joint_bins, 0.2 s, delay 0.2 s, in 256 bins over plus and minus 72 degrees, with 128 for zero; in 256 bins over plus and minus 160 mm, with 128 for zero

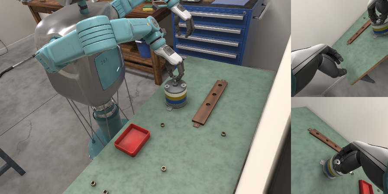R joints 126 13 -110 110 75 -85 119, 500 -43 107, 1 0 -100, 93 -37 0, 16, tips 16 31 124, 24 62 125, 7 62 125. L joints 120 66 -92 130 77 -74 53, 468 225 168, 0 0 -100, -97 25 0, 27, tips 15 -26 125, 23 -68 126, 6 -68 126. Torso joints 235. Base. Camera 722 -700 606, -38 66 -65, 91 39 -14

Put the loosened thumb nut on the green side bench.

127 143 127 132 125 156 83 0 128 128 128 128 128 128 128 128 128 128 128 128 128 128 128 128 72 128 128 128 128 128 128 128 128 128 128 128 128 128
